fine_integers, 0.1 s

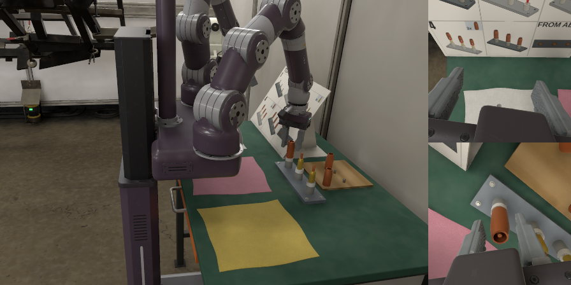R 368 58 920, 0 0 -100, 76 -65 0, 42. L 295 367 1076, 47 3 -88, -12 -99 -9, 94. Base. Camera -97 -981 1414, 17 90 -41, 99 -16 4
36783,5775,91959,-28517,-13180,3,4231,29531,36715,107635,-29812,2105,-7415,9400,0,0,0

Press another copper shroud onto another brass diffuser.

37349,5674,95389,-28538,-13185,98,4231,29519,36695,107634,-29804,2105,-7425,9400,-2,-1,0
